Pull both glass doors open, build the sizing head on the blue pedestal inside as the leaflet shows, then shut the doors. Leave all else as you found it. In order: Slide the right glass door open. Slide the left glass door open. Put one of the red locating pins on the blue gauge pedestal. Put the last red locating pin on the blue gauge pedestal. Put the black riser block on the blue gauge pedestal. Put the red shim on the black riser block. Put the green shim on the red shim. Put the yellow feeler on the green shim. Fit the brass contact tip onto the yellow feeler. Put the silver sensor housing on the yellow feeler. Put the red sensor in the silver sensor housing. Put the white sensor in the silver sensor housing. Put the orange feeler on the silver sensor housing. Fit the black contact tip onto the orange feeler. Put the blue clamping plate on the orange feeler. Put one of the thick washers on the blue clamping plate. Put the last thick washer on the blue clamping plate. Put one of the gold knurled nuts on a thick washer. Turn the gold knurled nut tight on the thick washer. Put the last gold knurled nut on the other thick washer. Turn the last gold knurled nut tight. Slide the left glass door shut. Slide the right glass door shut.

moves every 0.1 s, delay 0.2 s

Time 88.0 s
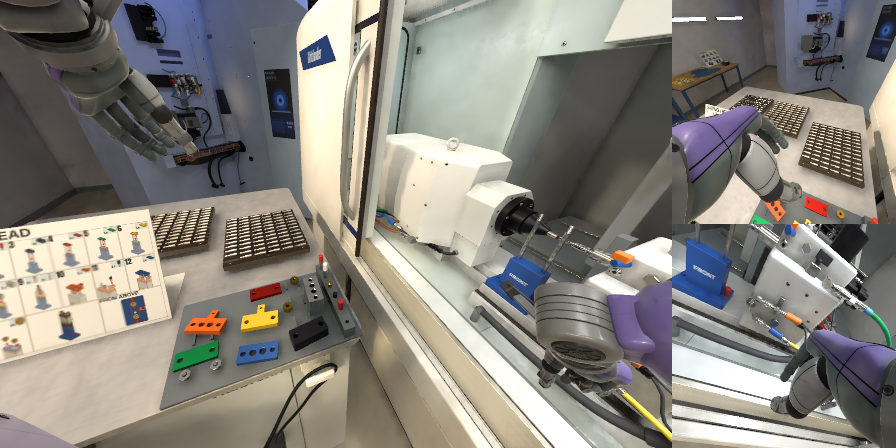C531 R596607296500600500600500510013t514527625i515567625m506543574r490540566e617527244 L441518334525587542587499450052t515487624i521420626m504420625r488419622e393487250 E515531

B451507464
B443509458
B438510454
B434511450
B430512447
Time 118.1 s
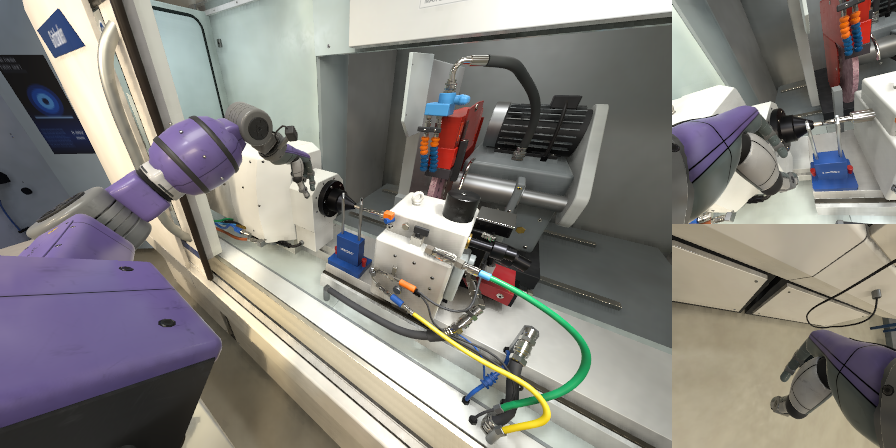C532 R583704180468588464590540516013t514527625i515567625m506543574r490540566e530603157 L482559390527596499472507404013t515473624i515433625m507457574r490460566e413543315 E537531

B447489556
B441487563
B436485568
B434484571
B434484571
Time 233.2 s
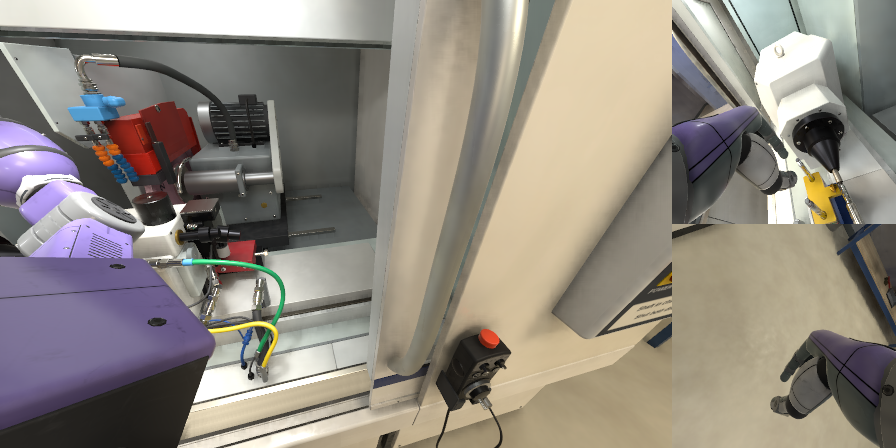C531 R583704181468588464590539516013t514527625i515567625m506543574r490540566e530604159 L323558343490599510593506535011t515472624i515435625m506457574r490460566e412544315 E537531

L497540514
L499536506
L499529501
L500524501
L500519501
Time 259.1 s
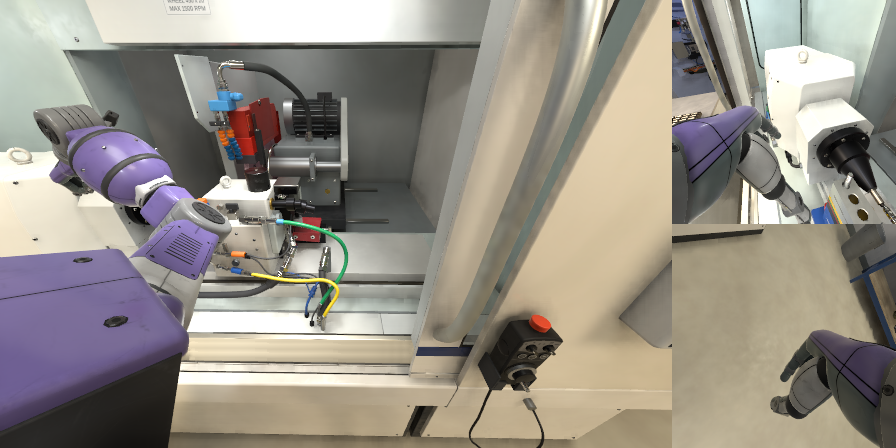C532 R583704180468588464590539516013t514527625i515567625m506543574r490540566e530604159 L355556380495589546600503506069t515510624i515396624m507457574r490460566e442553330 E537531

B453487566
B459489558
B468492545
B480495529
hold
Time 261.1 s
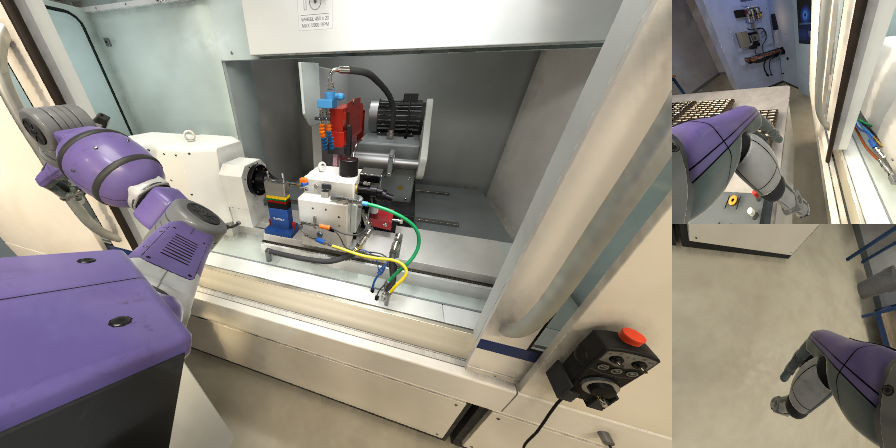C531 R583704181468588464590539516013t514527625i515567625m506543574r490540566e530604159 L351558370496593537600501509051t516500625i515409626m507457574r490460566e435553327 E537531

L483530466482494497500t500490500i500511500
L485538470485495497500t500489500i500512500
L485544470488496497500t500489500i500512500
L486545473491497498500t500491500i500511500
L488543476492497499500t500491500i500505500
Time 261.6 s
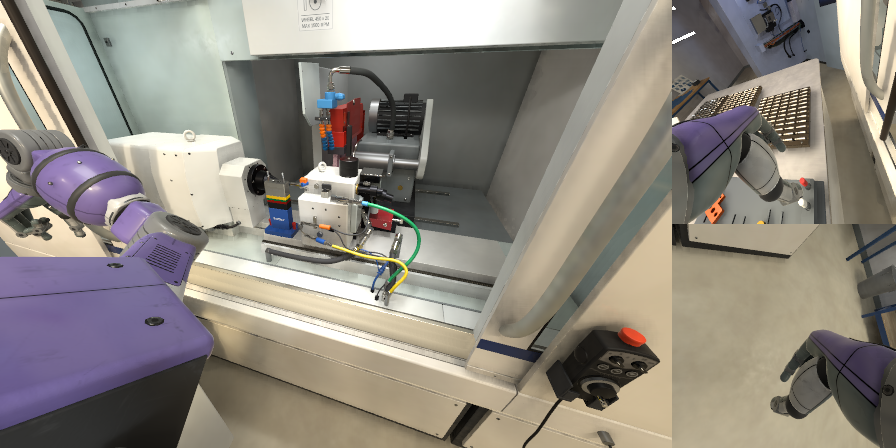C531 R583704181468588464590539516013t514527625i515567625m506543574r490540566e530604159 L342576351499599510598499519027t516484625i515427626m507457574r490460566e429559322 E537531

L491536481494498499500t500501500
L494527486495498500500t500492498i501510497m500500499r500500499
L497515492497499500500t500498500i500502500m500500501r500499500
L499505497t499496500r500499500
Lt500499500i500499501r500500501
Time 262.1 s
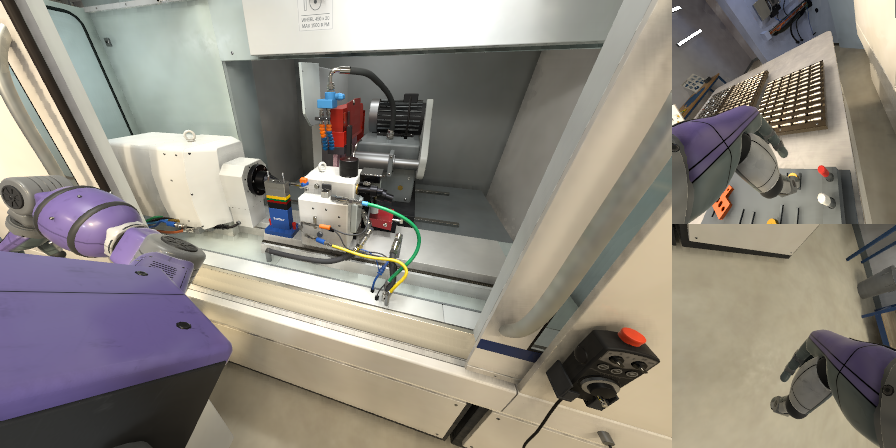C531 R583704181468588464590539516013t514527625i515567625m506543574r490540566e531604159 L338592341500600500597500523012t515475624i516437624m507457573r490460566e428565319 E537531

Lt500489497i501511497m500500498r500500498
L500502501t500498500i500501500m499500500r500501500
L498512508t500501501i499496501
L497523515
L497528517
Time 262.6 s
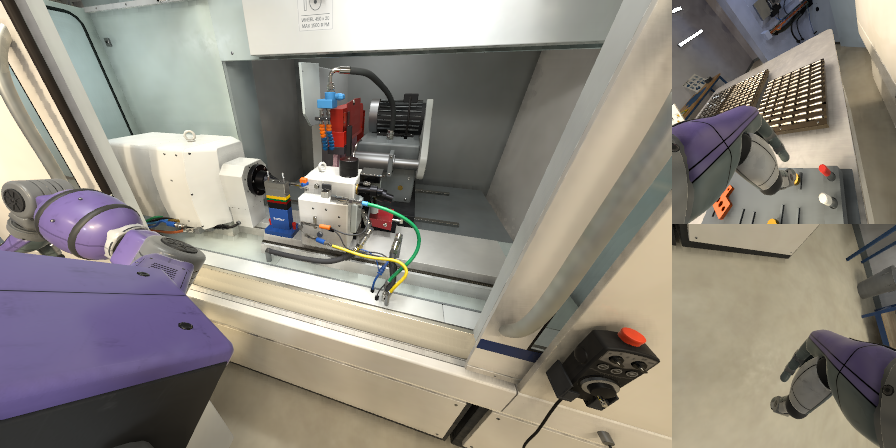C531 R583704181468588464590539516013t514527625i515567625m506543574r490540566e530604159 L337594342500600500597500522009t515471624i516437625m506457574r490460566e428566319 E537531

L497527515
L498523511
L499519506
L499517503
L499515501
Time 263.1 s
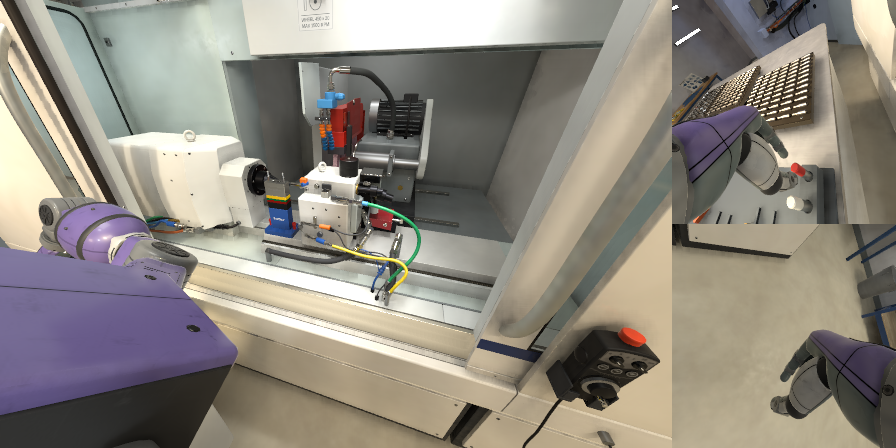C531 R583704181468588464590539516013t514527625i515567625m506543574r490540566e531604159 L336607349500600500597500523012t515473625i515434626m506457575r490460566e425567317 E537531

L500509500
hold
hold
L500500500t500496500i500504500
Lt500494500i500506500
Lt500494500i501506500
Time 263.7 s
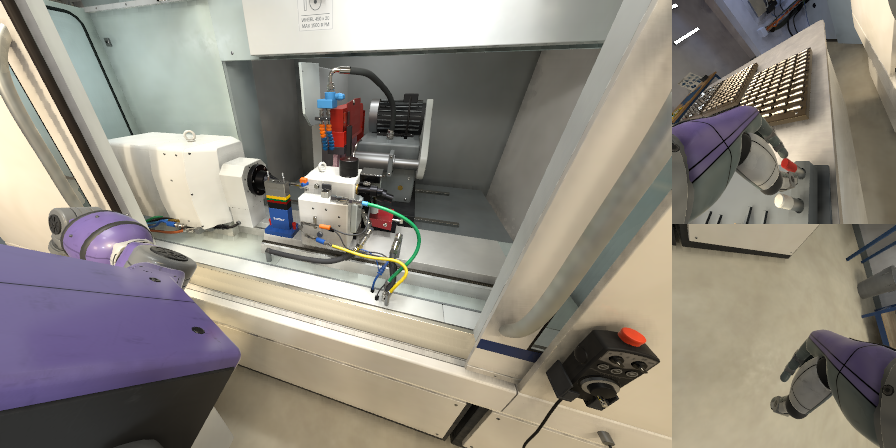C531 R583704181468588464590539516013t514527625i515567625m506543574r490540566e530604159 L336611349500600500597500523012t515473625i515434626m506457575r490460566e425568316 E537531

Lt500495500i501507500
Lt500495500i501506500
Lt500498499i500503499
Lt500493498i500507497m500500498r500499499
Lt501489496i502510495m501500497r500500497
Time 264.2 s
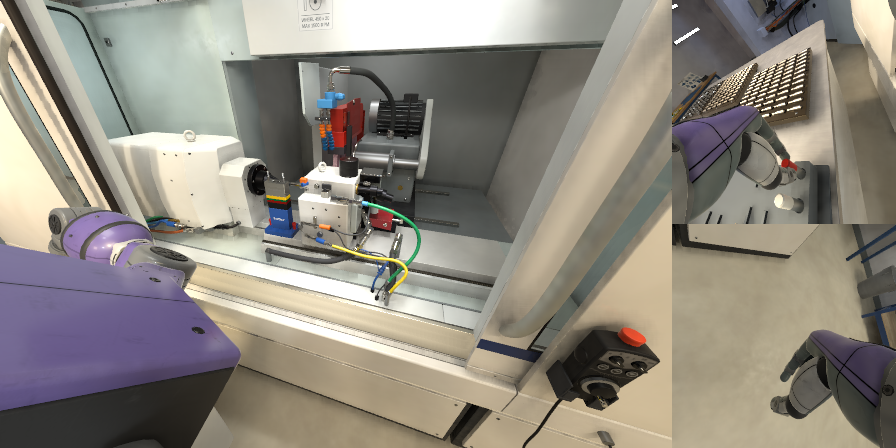C531 R583704181468588464590539516013t514527625i515567625m506543574r490540566e530604159 L336610349500600500597500523003t515467625i516441627m506457574r490460566e425568316 E537531

Li502510496
Lt501488497m500500497r500500497
Lt501489497i501511497m500500497r500500497
Lm500500497r500500497
hold
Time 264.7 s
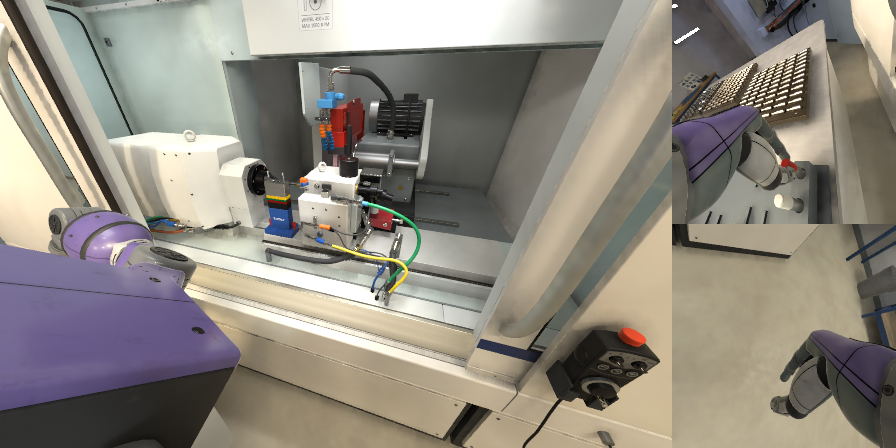C531 R583704181468588464590539516013t514527625i515567625m506543574r490540566e530604159 L336611349500600500597500523001t515466624i516442625m506457571r490460562e425568316 E537531

L500498500m500500497r500499497
L500490500
L500480500
L500473500m500500497r500499498
L500470500
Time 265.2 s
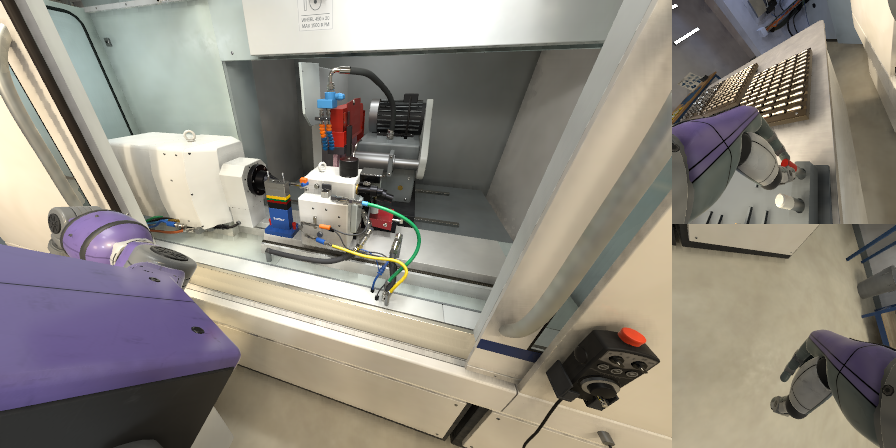C531 R583704181468588464590539516013t514527625i515567625m506543574r490540566e531604159 L336608349500600500597500523001t515466624i516442626m507456567r490459558e425567317 E537531

L501463501500502500500
L501455503500504500500m500499498r500499499
L503450507500510500500
L504448510500515500500
L505450512500519500500
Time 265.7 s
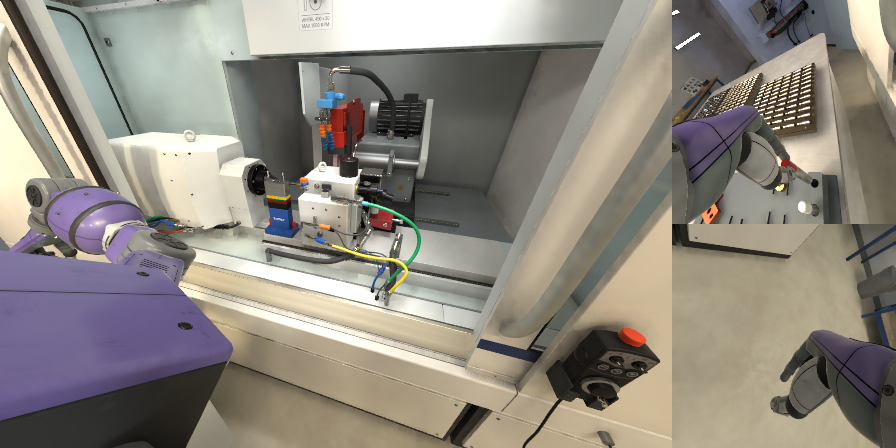C531 R583704181468588464590539516013t514527625i515567625m506543574r490540566e531604159 L336589350500600500598500519002t515466624i516442626m507456564r490458556e424560320 E537531

L505452512500519500500
L505456512500519500500
L505458512500519500500
L505465512501519499500
L505470512501519499500
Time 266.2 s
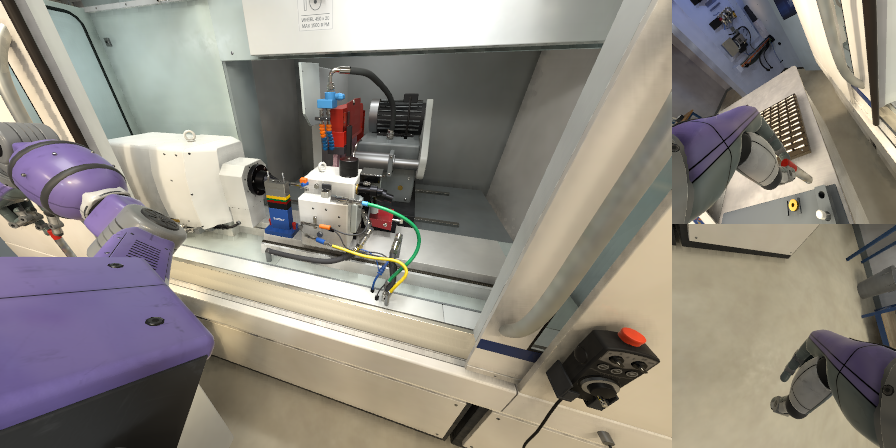C531 R583704181468588464590539516013t514527625i515567625m506543574r490540566e531604159 L339565356499600499599501486002t515466624i516442626m507455563r490457556e421549321 E537531

L504475512501519499500
L504477512500519500500
L505479512500519500500
L506481513501519500500
L505483513501518499500
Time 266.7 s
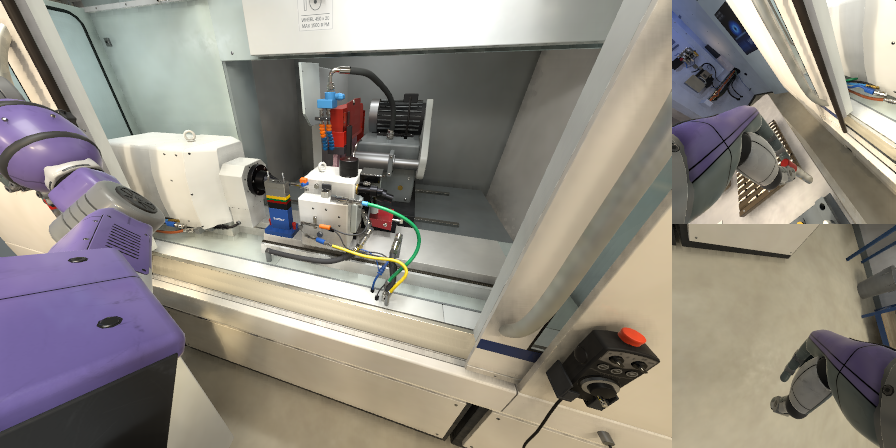C531 R583704181468588464590539516013t514527625i515567625m506543574r490540566e531604159 L341550362499600499589500455002t515466624i516442626m507455563r490457556e417540319 E537531

L505486512501516499500
L504489510501513500500
L504492509501510500500
L502496505501506500500
hold
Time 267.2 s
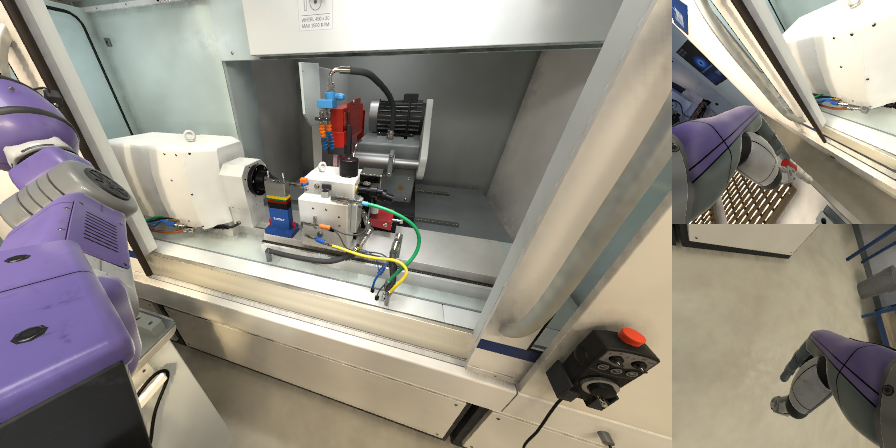C531 R583704181468588464590539516013t514527625i515567625m506543574r490540566e531604159 L344543368499600500573500431002t515466624i516442626m507455563r490457556e412533315 E537531

hold
B500500499
B502503492
B506507480
B511513465
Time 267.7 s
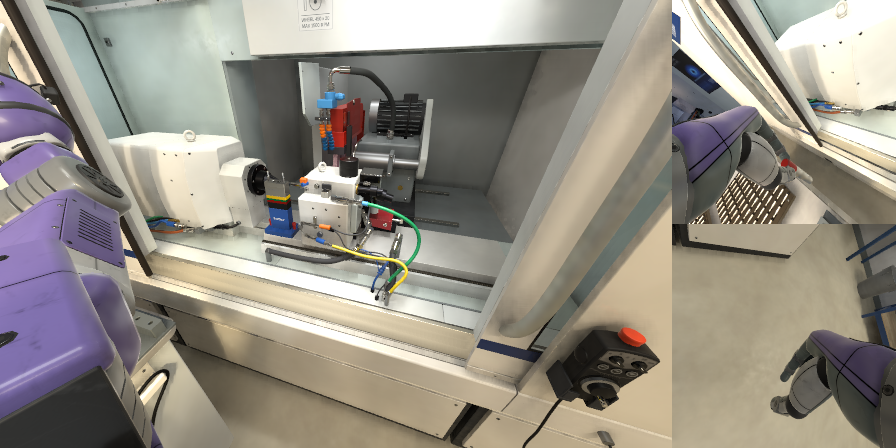C531 R583704181468588464590539516013t514527625i515567625m506543574r490540566e530604159 L344542369499600500570501429002t515466624i516442626m507455563r490457556e412532316 E537531

B516517450
B519521438
B522524430
B523525426
B524526423
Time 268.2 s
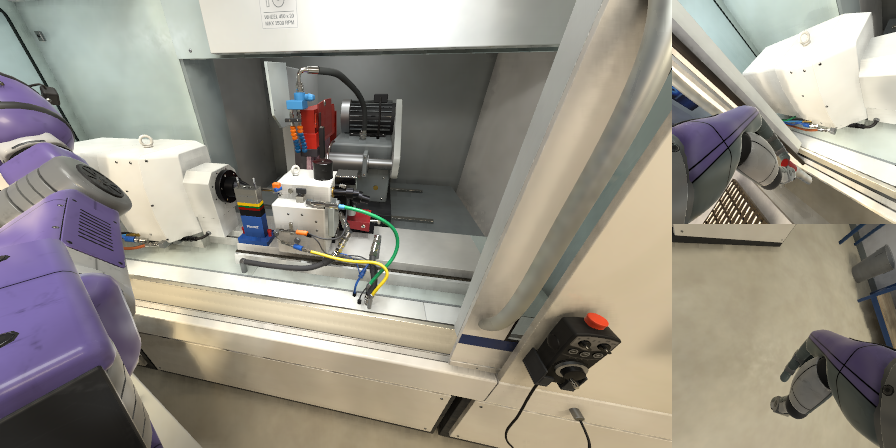C531 R583704181468588464590539516013t514527625i515567625m506543574r490540566e528604160 L344542369499600500570501429002t515466624i516442626m507455563r490457556e414533319 E537531

B524525424
B522524429
B520521437
B516518447
B512514460
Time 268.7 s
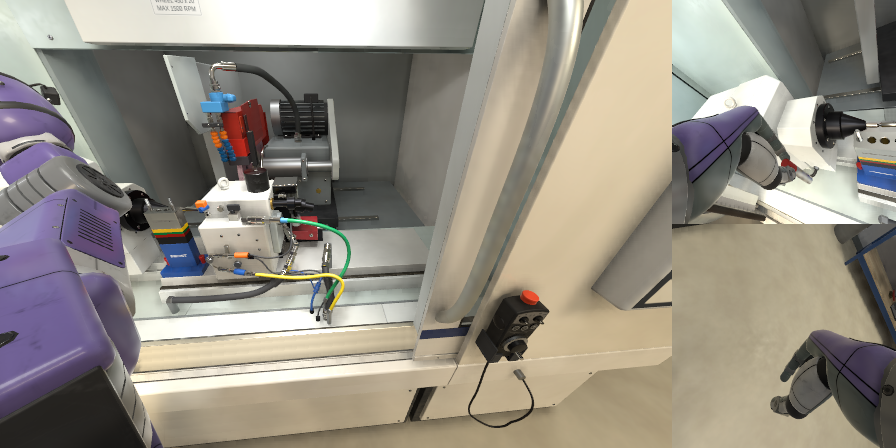C532 R583704181468588464590539516013t514527625i515567625m506543574r490540566e529604159 L344542369499600500570501429002t515466624i516442626m507455563r490457556e414532318 E537531

B507509475
B503503490
hold
hold
hold
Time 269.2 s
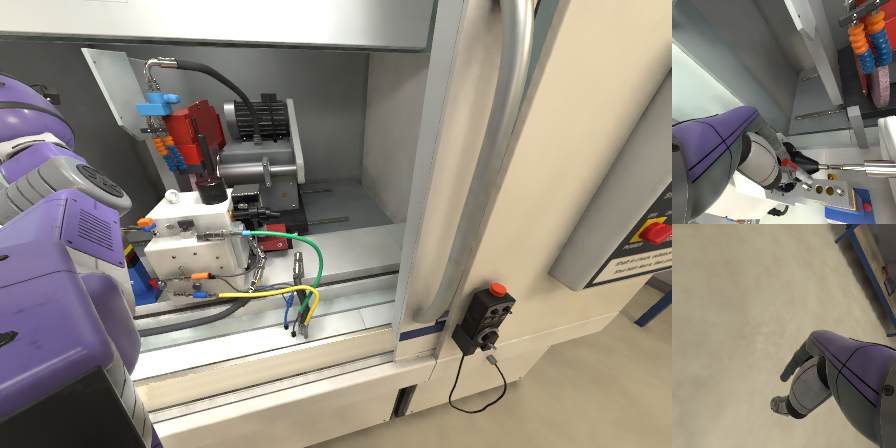C532 R584704181468588464591539516013t514527625i515567625m506543574r490540566e531604158 L344543369499600500570500429002t515466624i516442626m507455563r490457556e412532315 E537531

Lt503490497
hold
hold
hold
L499510500
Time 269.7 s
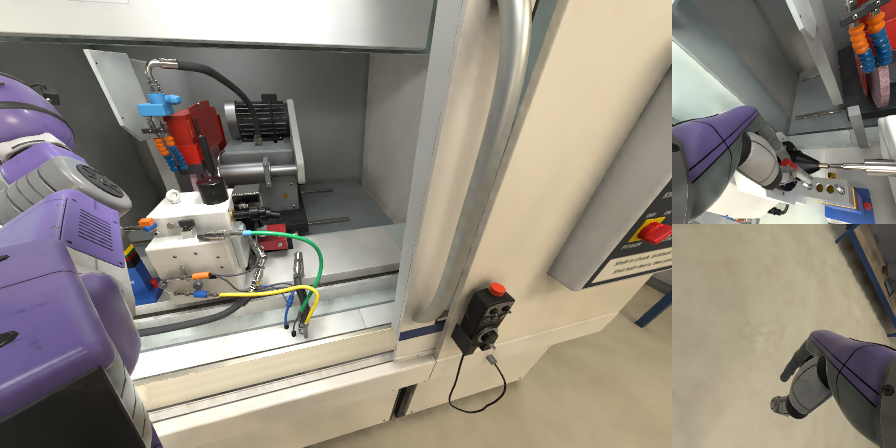C531 R583704181468588464590539516013t514527625i515567625m506543574r490540566e531604159 L344542369499600500570501429002t516466625i516442626m507455563r490457556e412532315 E537531

L498520500
L498527500t501489497
L497527499500499500500
L498523499
L498518499
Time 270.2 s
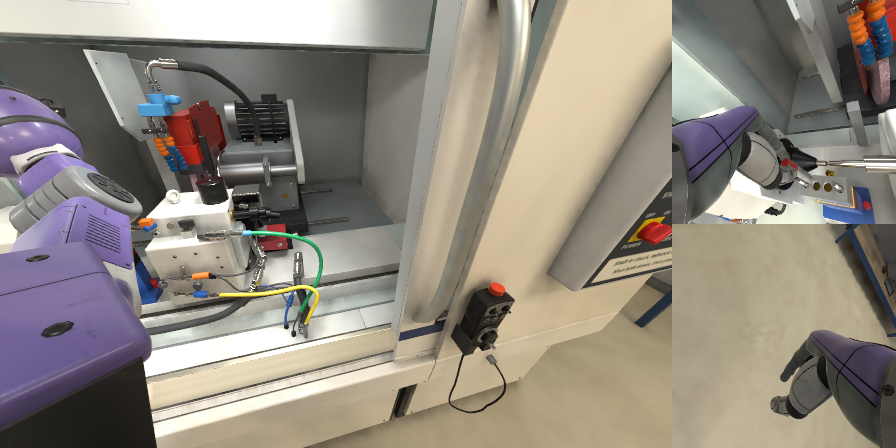C531 R583704181468588464590539516013t514527625i515567625m506543574r490540566e531604159 L344550369500600501570501429002t516466625i516442626m507455563r490457556e415539317 E537531

L499510499
L500504500
hold
Lt500489496
L500500500
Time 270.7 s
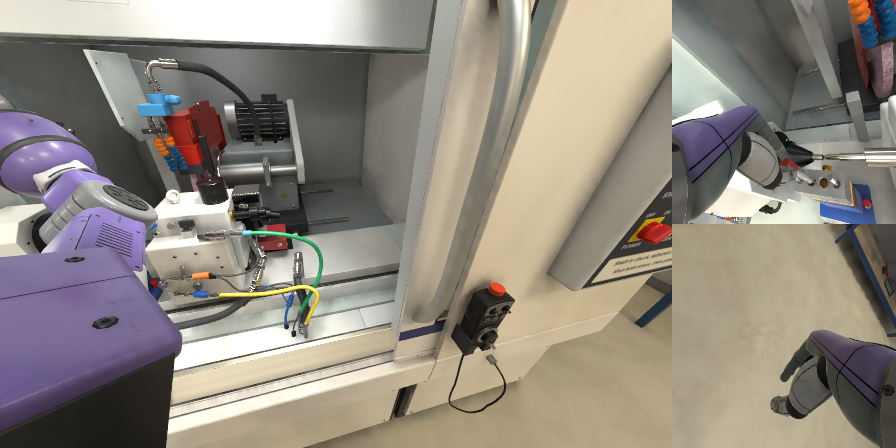C531 R583704181468588464590539516013t514527625i515567625m506543574r490540566e531604159 L343557369500600501571501429002t516466625i516442626m507455563r490457556e416542318 E537531

L500502500500500499500
L499504500499500499500
L499505500
L499506500
L500506500
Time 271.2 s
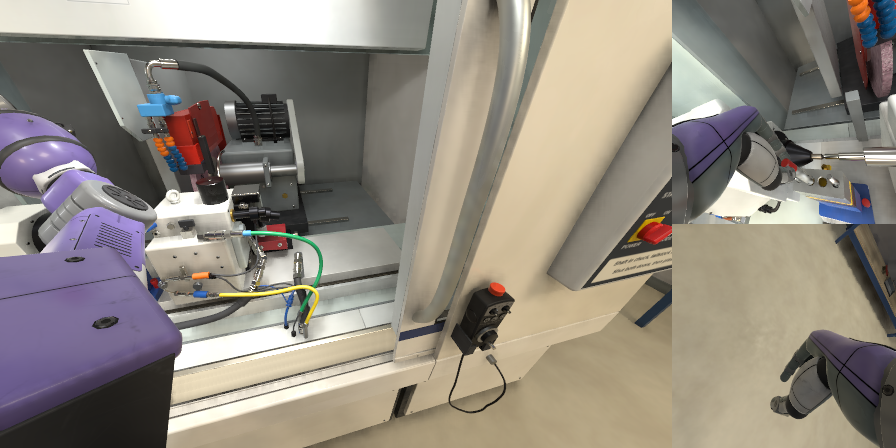C531 R583704181468588464590539516013t514527625i515567625m506543574r490540566e531604159 L343558369500600500571500429002t515466624i516442626m507455563r490457556e416542318 E537531

L501506500
L501504500
L500502500
hold
hold
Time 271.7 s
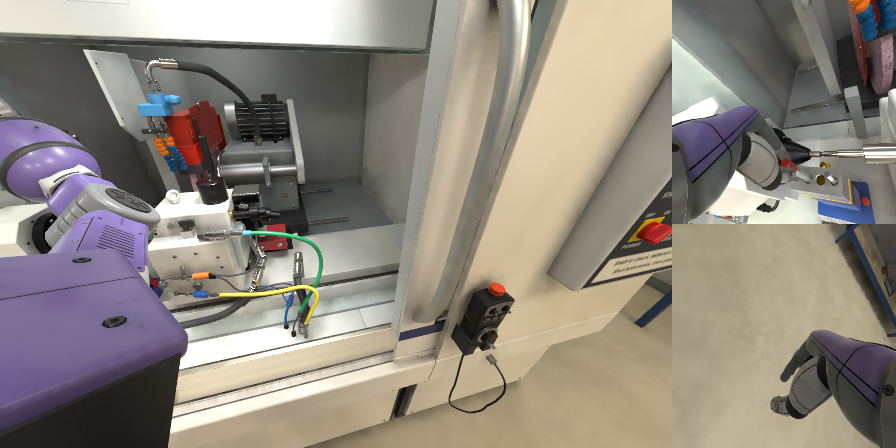C531 R583704181468588464590539516013t514527625i515567625m506543574r490540566e531604159 L343561369500600500571500429002t515466624i516442626m507455563r490457556e417543319 E537531

L500510500
L500521500
L501525501
L500522500
L500516500
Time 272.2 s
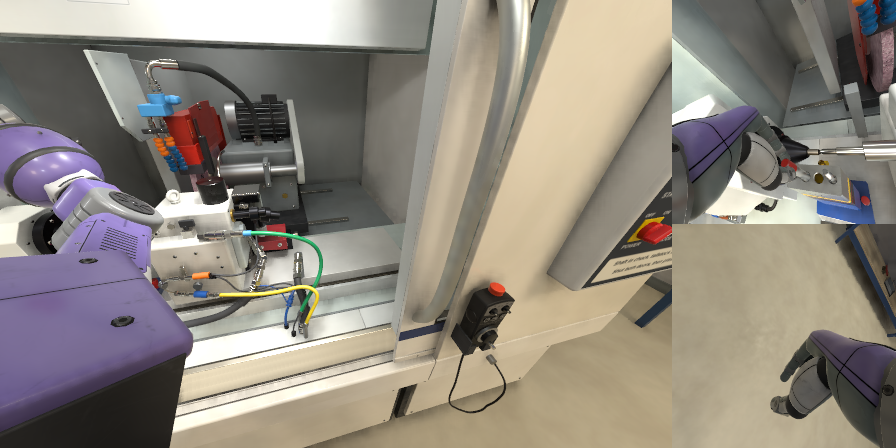C531 R583704181468588464590539516013t514527625i515567625m506543574r490540566e531604159 L343566369501600500571500429002t515466624i516442626m507455563r490457556e419547319 E537531

L500512499
hold
hold
hold
L500500500t501492498i501508497
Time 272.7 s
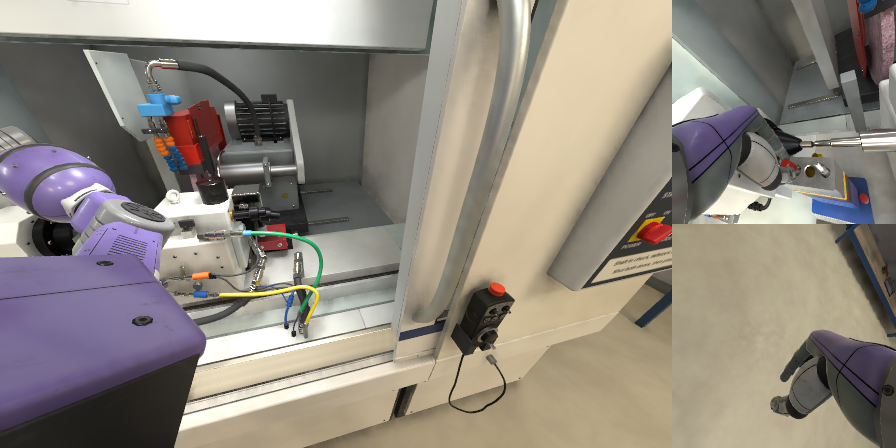C531 R583704181468588464590539516013t514527625i515567625m506543574r490540566e531604159 L342573369500600500571500429002t515466624i516442626m507455563r490457556e420549320 E537531

Lt500497499i500503499
Lt500501500i500499500
Lt500501500i500499500
Lt500502500i500498500
Lt500502500i499498500
Lt500505500i499494500m500500502r500501502
Lt500503500r500501505
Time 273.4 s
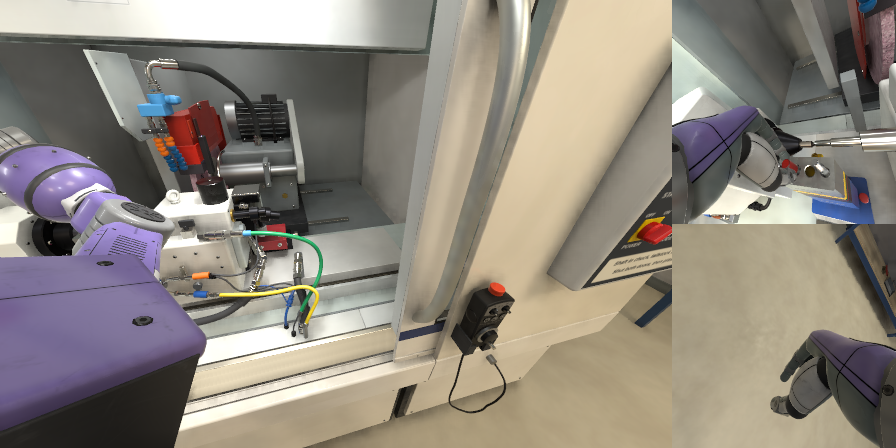C531 R583704181468588464590539516013t514527625i515567625m506543574r490540566e530604159 L342573369500600500571500429006t515469624i516439626m507455563r490457556e420549320 E537531

Li500497500m500501507r500501505
Lm500501504r500501506
Lm500502505r500501505
Lm500501504r500501504
L501498500
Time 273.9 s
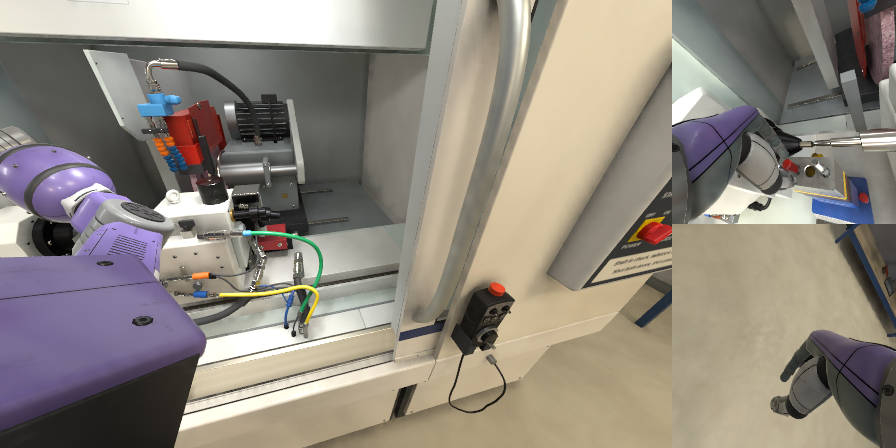C531 R583704181468588464590539516013t514527625i515567625m506543574r490540566e530604159 L342573369500600500571500429011t515472624i515435626m507457569r490459563e420549320 E537531

L501485497r500500501
L502472491m499499502r500500501
L504464480
L507465471
L507471472500499500500
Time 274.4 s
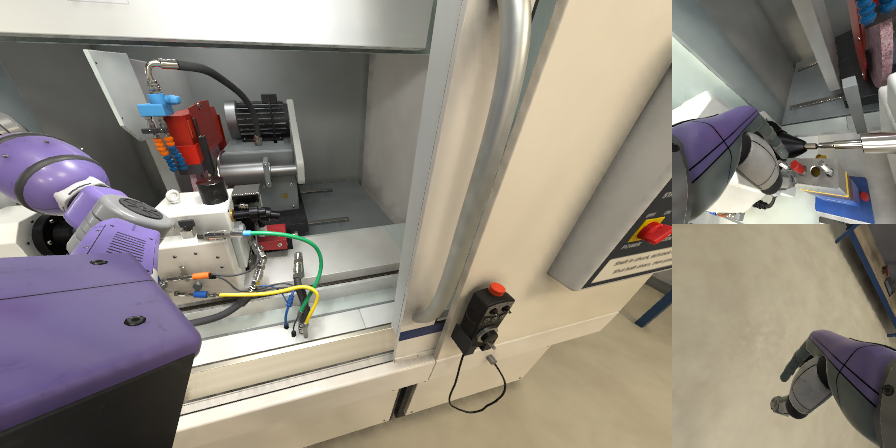C531 R583704181468588464590539516013t514527625i515567625m506543574r490540566e531604159 L344563365500600500571500429011t515472624i515435626m506457573r490460566e419547320 E537531

L505478478m500500501
L502488487
hold
hold
hold
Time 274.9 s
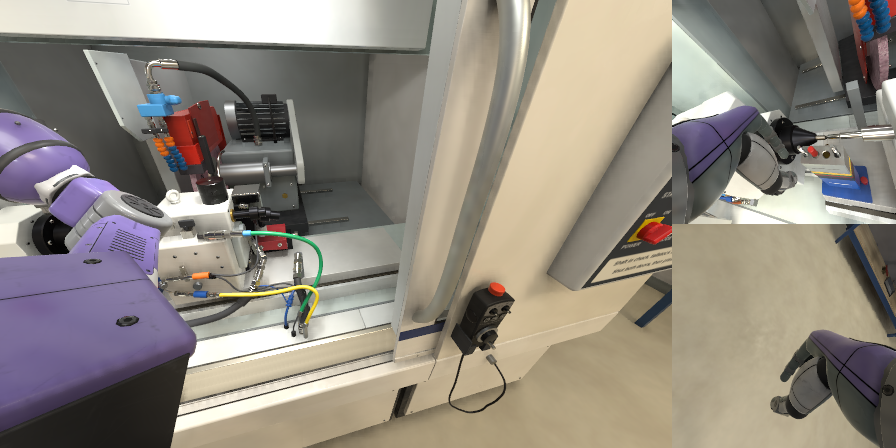C531 R583704181468588464590539516013t514527625i515567625m506543574r490540566e531604159 L346554355500600500572500430011t515472624i515435626m506457574r490460566e419546320 E537531

hold
B499502503
B498503506
L500500500 B499503506
hold
hold
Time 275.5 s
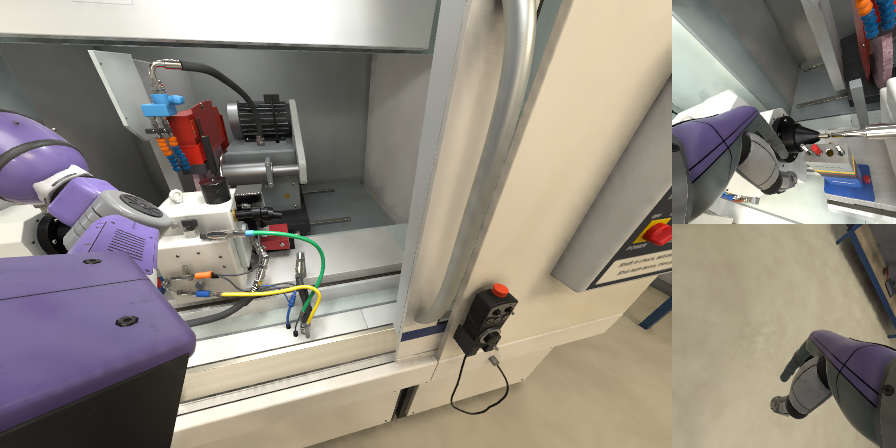C531 R584704181468588464591539516013t514527625i515567625m506543574r490540566e531604159 L346554355500600500572500430011t515472624i515435626m506457574r490460566e420546320 E537531

hold
L500500500
hold
hold
hold
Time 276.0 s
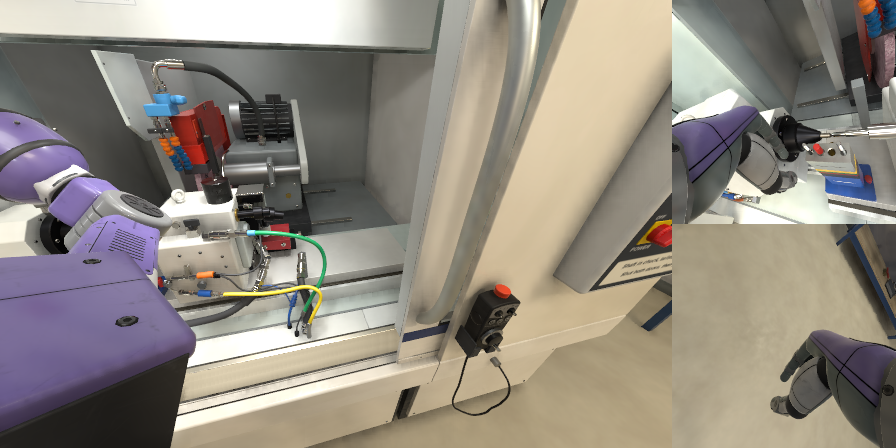C531 R583704181468588464590539516013t514527625i515567625m506543574r490540566e531604159 L346554355500600500571500430011t515472624i515435626m506457574r490460566e420546320 E537531

L499501485500495500500
L496502468500489500500t500501500i499499499
L494503454500485500500
L493503446500483500500i500499500
L493504441499481500500
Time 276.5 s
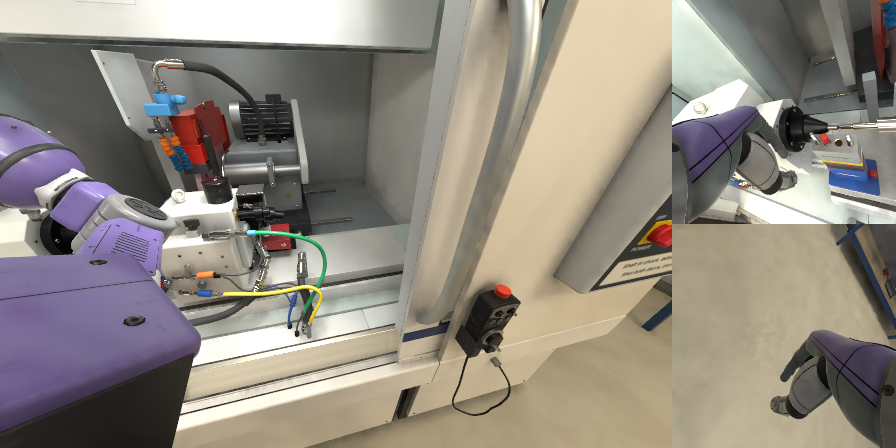C531 R583704181468588464590539516013t514527625i515567625m506543574r490540566e530604159 L344554345500600500580500440011t515472624i515434625m506457574r490460566e421549320 E537531

L493505441499481500500
L493506442499480500500
L493507443499480500500
L494507446499479500500
L494507449499479500500
